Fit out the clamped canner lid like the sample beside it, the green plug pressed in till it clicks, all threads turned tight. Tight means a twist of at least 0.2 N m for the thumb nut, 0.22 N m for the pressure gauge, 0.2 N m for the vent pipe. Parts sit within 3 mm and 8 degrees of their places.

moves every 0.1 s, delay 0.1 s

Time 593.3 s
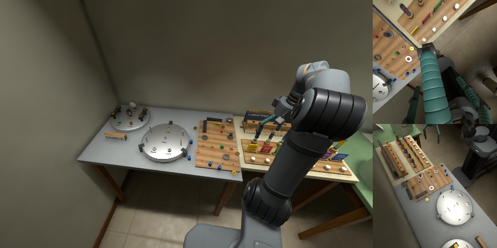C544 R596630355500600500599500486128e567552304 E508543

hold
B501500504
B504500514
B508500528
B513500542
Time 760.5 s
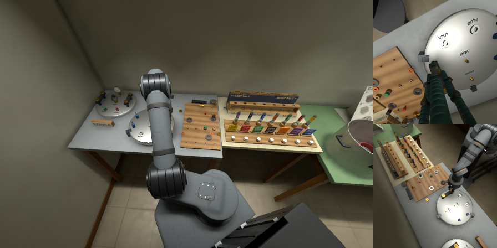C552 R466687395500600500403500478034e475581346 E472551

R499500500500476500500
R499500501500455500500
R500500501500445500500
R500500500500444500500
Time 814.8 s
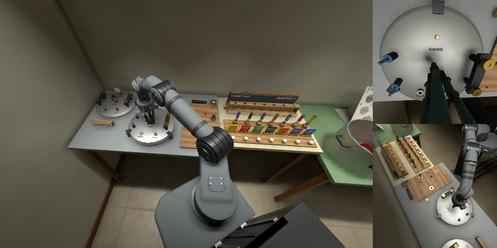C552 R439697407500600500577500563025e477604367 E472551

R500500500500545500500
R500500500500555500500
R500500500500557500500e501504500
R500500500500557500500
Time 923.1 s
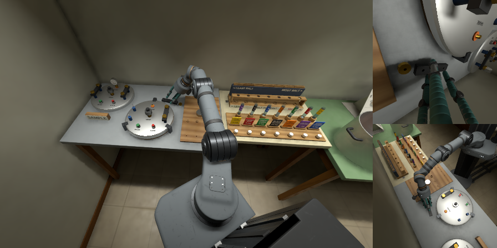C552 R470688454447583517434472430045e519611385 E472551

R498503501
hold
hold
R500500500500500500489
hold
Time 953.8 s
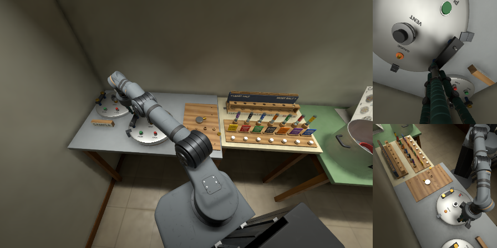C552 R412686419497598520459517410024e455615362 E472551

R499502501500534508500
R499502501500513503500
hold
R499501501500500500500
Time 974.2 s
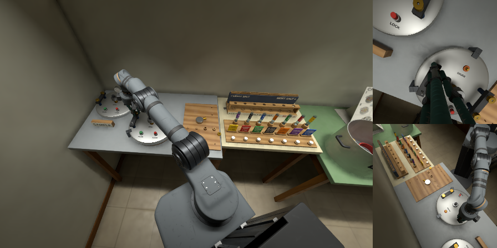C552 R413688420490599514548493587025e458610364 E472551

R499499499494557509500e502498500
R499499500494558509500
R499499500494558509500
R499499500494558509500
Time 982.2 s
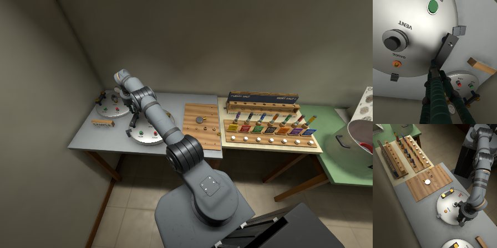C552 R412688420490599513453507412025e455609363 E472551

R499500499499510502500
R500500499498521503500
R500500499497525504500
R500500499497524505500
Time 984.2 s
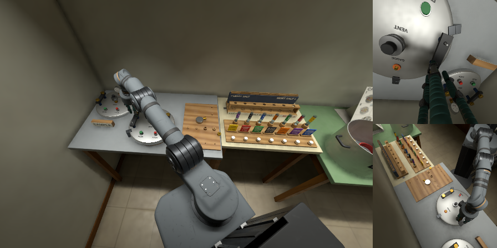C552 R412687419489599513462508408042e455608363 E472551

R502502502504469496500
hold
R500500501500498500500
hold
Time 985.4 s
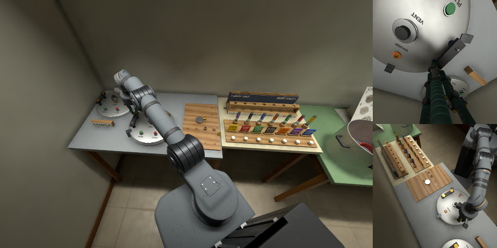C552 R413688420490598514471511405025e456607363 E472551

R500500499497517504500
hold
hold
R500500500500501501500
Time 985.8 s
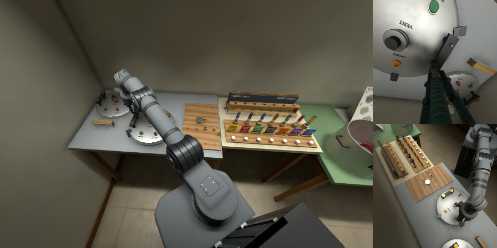C552 R413688420490599513454507412025e456609363 E472551

hold
hold
R500500499499511502500
R500500500498522504500
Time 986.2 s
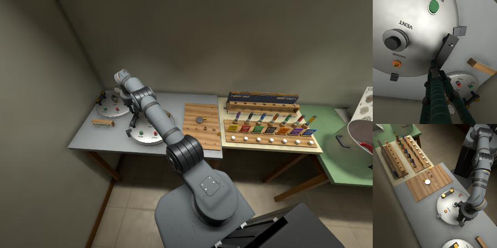C552 R413688420490599513449507414025e455609363 E472551

R500500500497527505500e503497501
R500500500498525505500
R500500500498516504500
hold
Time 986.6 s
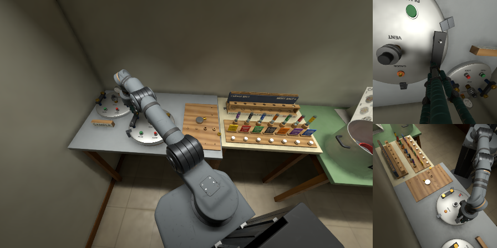C552 R412688420490599513425501434025e455609363 E472551

hold
R500500500500501501511
hold
hold
hold
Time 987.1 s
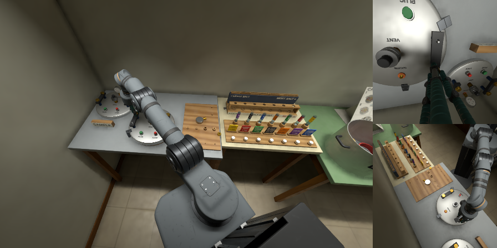C552 R412688420490599513424501435025e456609363 E472551

hold
hold
hold
hold
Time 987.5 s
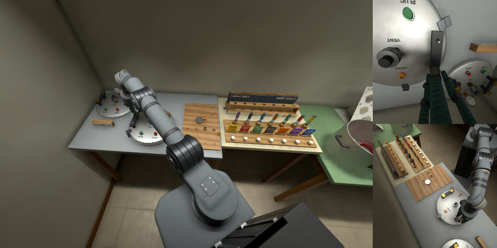C552 R412688420489599513424500435036e456609364 E472551

hold
hold
R499501500503477497500
R499501500505453494500
R500502501507442492500
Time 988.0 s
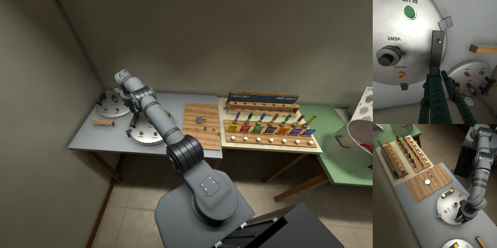C552 R412688420489599513432502426036e456608363 E472551

R502502503507441492500
R502501502506441492500
R500500502507441492500
R499500500507442492500
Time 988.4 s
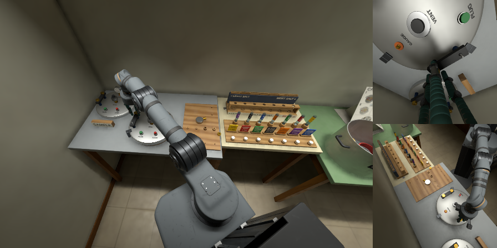C552 R412688420489599513513514402036e457609364 E472551

R500499500506443492500
R501500501506443492500
R500501501506446493479
R501501501504466496500
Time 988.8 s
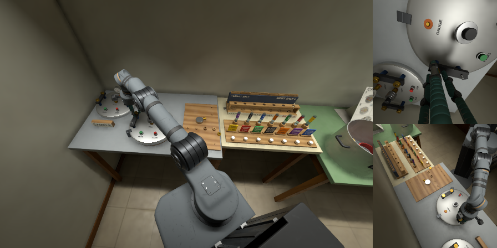C552 R412688420489599513583516447036e457609365 E472551

R501502501501487498500
hold
R500501500
hold
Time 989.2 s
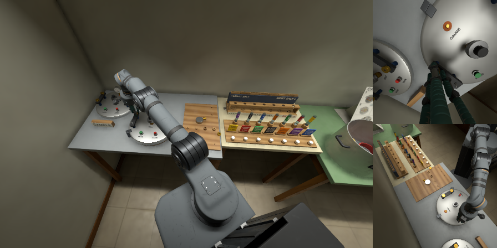C552 R412688420489599513596514476026e457610365 E472551

hold
hold
R500501500500503500500
R500501500498518502500
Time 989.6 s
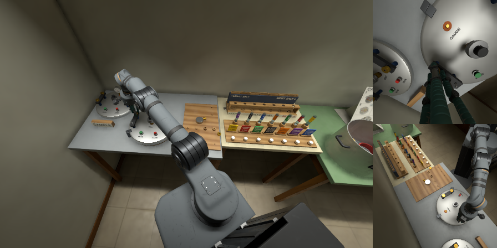C552 R412688420489599513596514476025e457610365 E472551

R500501500496533505500
R500501500496541506500
R500501500495542506500e502501500
R500501500495542506500
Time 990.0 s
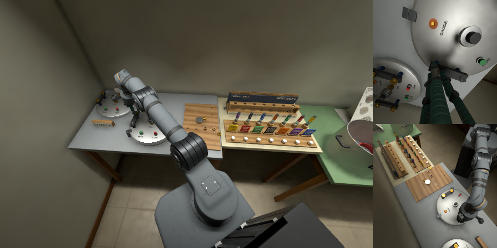C552 R412688420490599514573517434025e457609364 E472551

R500500500495540506500
R500500500497526504500
hold
hold
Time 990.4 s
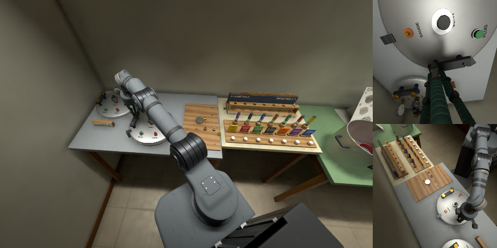C552 R412689420490599513535516408025e457610364 E472551

hold
R500500500499517503500
R500500500497534505500
R500500500495541506500
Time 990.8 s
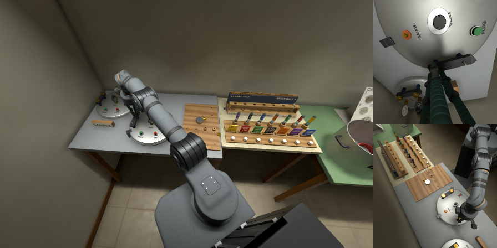C552 R412689420490599513526516405025e457609364 E472551

R499500500495538506500
R499500500497525504500
hold
hold
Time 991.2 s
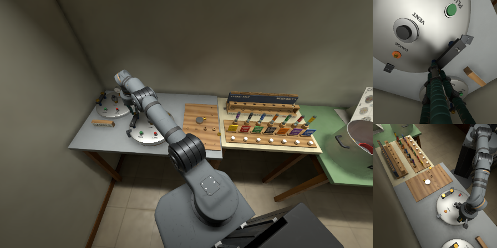C552 R412689420490599513474510404025e456610364 E472551

hold
R500499500498517503500
R500499500497534506500
R500500500496541507500
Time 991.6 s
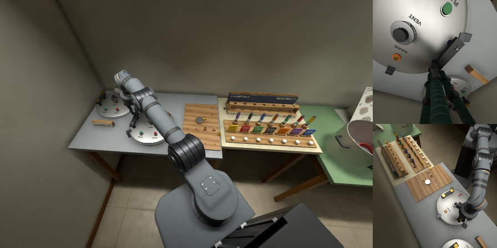C552 R412689420490599513465509407025e456610363 E472551

R500500500496540507500
R500500500498526505500
R500500500499510503500
hold
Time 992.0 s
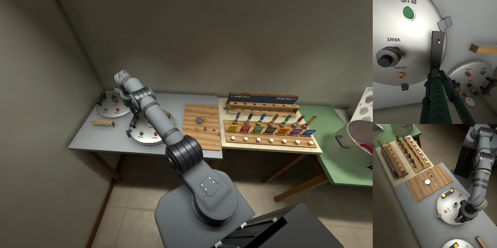C552 R412689420490599514423501436025e455608363 E472551

hold
R500500500500500500511
hold
hold
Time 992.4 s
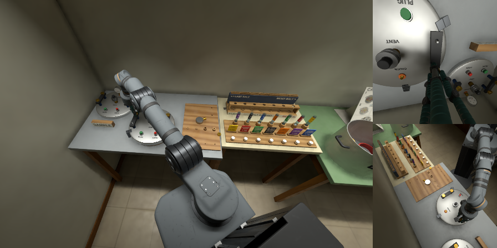C552 R412688420490599513422501437026e455609363 E472551

hold
R499501501500495500500
R499501500503475497500
R500501500505454494500
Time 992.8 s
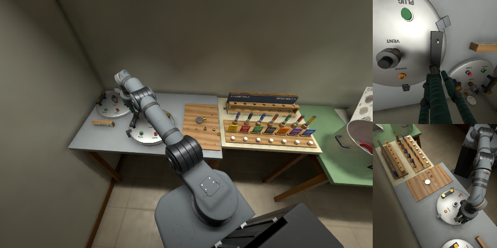C552 R412688420489599513424500435036e455609363 E472551

R502501502506443492500
R503502504507440492500
R500501502507440492500
R499499499507441492500
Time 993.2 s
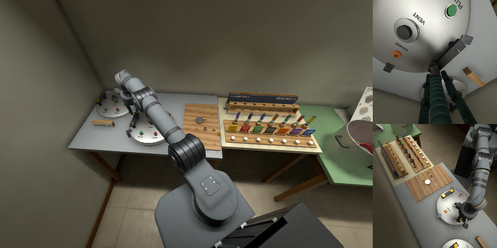C552 R412689420489599513490512401036e456609364 E472551

R499499499507441492500e503503502
R500499501506441492500
R501501501506441492500
R500500500506441492500
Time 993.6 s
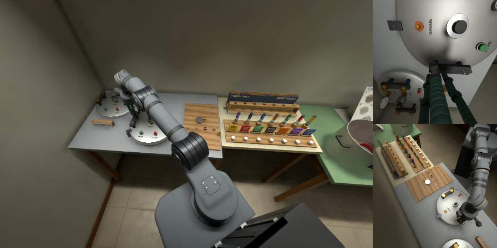C552 R412687420489599513578517439036e457609364 E472551

R502501500506441492500
R502502502506441492500
R502502502507441492500
R501502501507441492500
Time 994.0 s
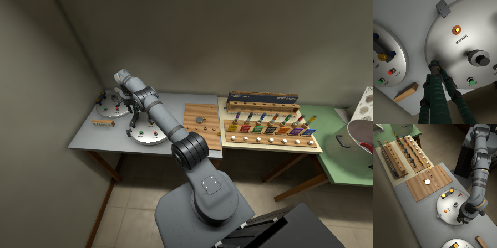C552 R412687420489599513599510511036e457610365 E472551

R501501501507441491500
R499499500507440492500
R499500499507440492500
R501500500506441492500
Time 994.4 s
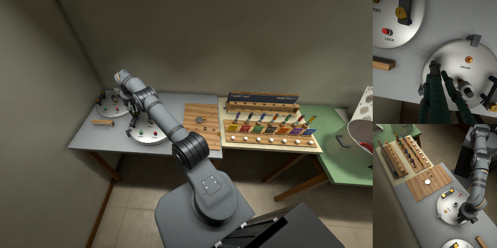C552 R412688420489598513545493589036e458609365 E472551

R501500500506441491500
R500501500507441491500
R501501500507441491500
R504502502506441491500
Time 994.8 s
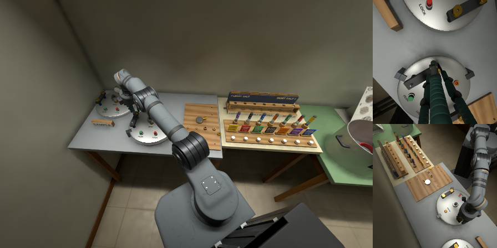C552 R411687419489598513470484594036e458610365 E472551

R503502503506441492500
R499501500506445493479
R499500499504465495500
R500499499502487498500
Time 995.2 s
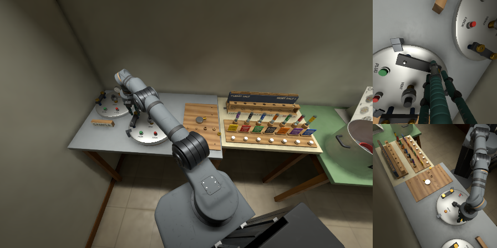C552 R412688420489599513406485531033e458611365 E472551

hold
R500500500
hold
hold
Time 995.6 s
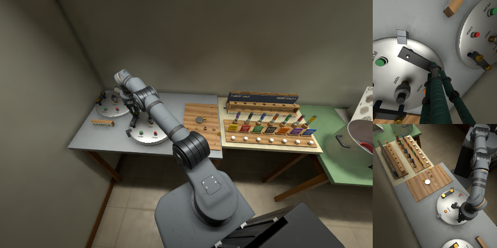C552 R412688420489598513404486526025e458610365 E472551

hold
R500500500499504500500
R500500500497522503500
R500500500496543506500e502499501
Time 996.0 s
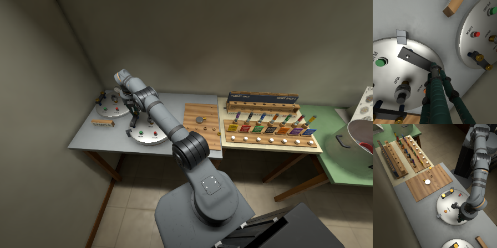C552 R412688420490599513406486532025e457611364 E472551

R500500500495553508500
R500500500494555509500
R500500500493556509500
R499501500494556509500
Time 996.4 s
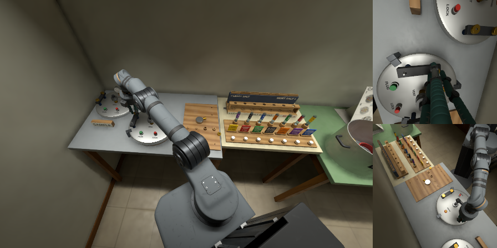C552 R412688420490599514446483582026e457610365 E472551

R499501500494557509500
R499500501494558510500e502502503
R500500501493558509500
R500501500493558510500
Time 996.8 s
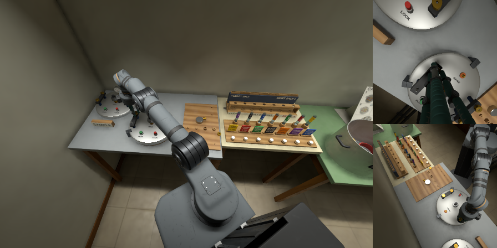C552 R412688420491599514532489594025e457611364 E472551

R500501500493559510500
R499501499494557509500
R499501500494555507500
R500501500494556507500
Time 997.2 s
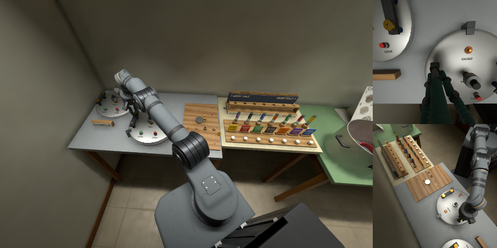C552 R412688420490599514591504540026e457610364 E472551

R500500499494556509500
R499500499494558509500e502499501
R499501501494560509500
R501501500494557508500
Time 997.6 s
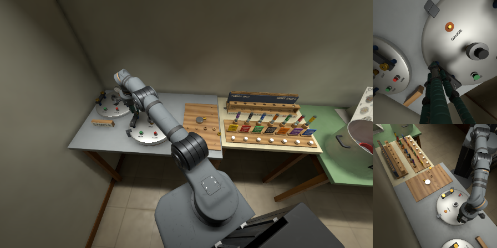C552 R412687420490599514591515461026e457610364 E472551

R499501499494556508500
R499500500494556508500
R500500500494556508500
R501500500493558509500
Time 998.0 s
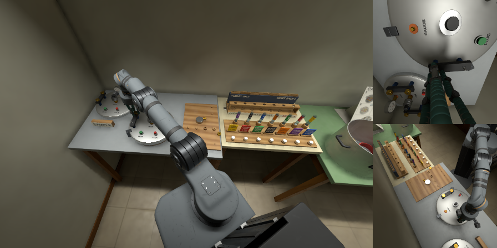C552 R412688420490599514544517412026e457609364 E472551

R499500500494557509500
R499500500495556507500e500498499
R500500500494557507500
R499501499494552508500
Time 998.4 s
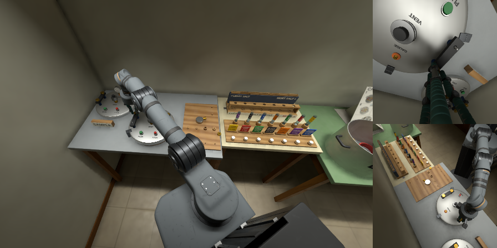C552 R413687420491599514454508411025e456610364 E472551

R498501500496536507500
hold
hold
hold
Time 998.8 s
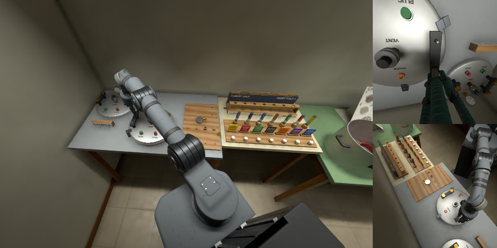C552 R412687420489598513423500436025e456608364 E472551

R500501500500501500511
hold
hold
R500501500
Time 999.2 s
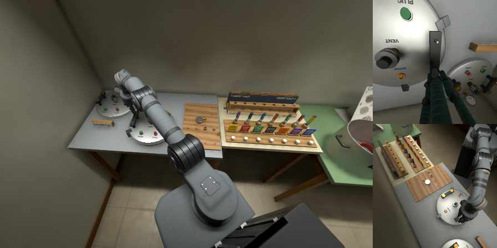C552 R412687420489598513423500436032e456608364 E472551

hold
hold
R500501500501487498500
R500501501504465495500
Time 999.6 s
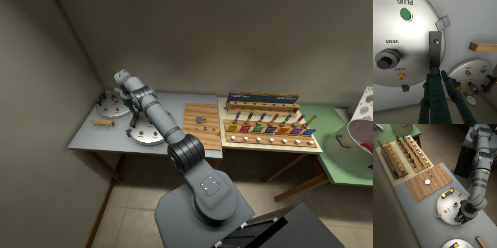C552 R412687420489599513424500435035e456608364 E472551

R501501501506448493500
R503501503507442492500
R502501503507441492500
R500501502507442492500
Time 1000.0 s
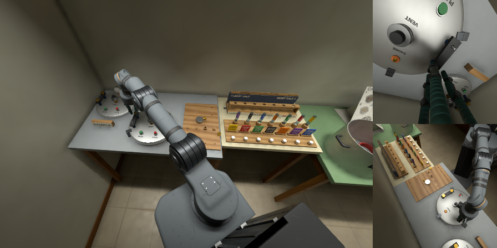C552 R412688420489599513488512401036e457608364 E472551

R498500499505454494479
R499499500502477497500
hold
hold
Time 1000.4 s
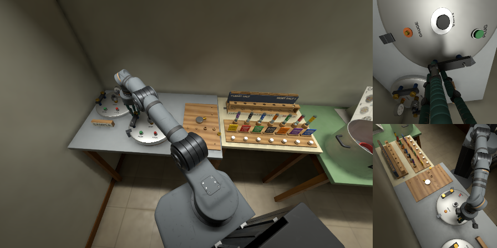C552 R412688420489599513541516410028e457610365 E472551

hold
R500500499
hold
hold
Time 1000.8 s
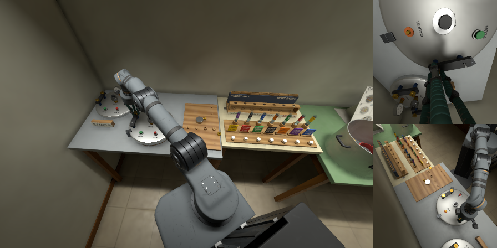C552 R412688420489599513541516410025e457610364 E472551

R500500499499510501500
R500500499498526504500
R500500499496539506500
R499500499495544506500
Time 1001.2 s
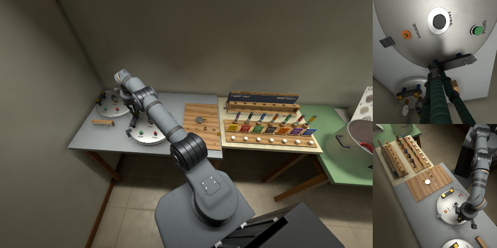C552 R412688420489598514526516405025e457608364 E472551

R498500500496535504500
R499500500499517502500
R500500500
hold
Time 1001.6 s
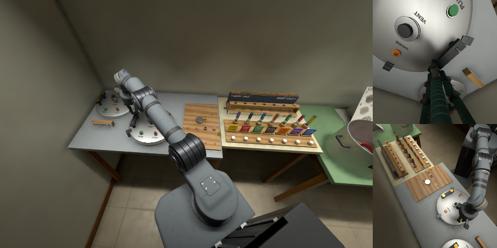C552 R412688420490599514480512403025e456608364 E472551

hold
R500500500498515503500
R500500500497527504500
R500500500497522503500
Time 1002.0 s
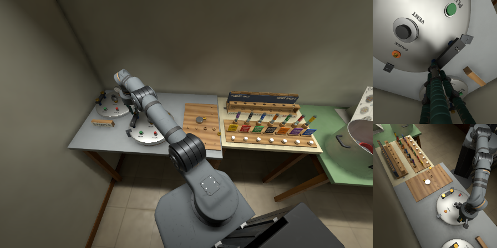C552 R412687420489599513467509406026e456609364 E472551

R499501499499509502500
hold
hold
hold
